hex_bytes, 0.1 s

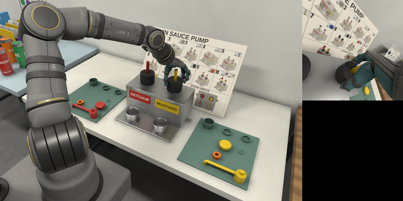R 100 456 729, -1 100 0, 92 1 39, 61, tips 12 2 105, 20 76 106, 5 77 106. Base. Camera 616, 1 60 80, 100 -2 0

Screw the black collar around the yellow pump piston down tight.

7F780280180B7F557D3BC800800800800800800800800800800800800
